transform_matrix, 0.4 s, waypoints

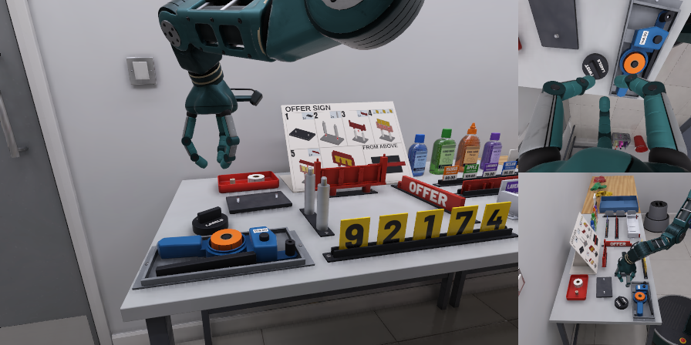R 287 479 165, 0 0 -100, -99 -15 0, 35, tips 0 -26 153, 22 13 152, -23 13 152. Base. Camera -137 214 273, 89 36 -27, 36 -93 -3
matrix: 0.154 -0.988 -0.004 0.287 -0.988 -0.154 0.002 0.479 -0.002 0.004 -1.000 0.165; gripper: 0.035; thumb: 0.000 -0.026 0.153; index: 0.022 0.013 0.152; middle: -0.023 0.013 0.152
base: 0.000 0.000 0.000

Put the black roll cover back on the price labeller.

matrix: 0.017 -1.000 0.000 0.295 -1.000 -0.017 0.003 0.510 -0.003 0.000 -1.000 0.165; index: 0.022 0.013 0.153; middle: -0.023 0.013 0.153
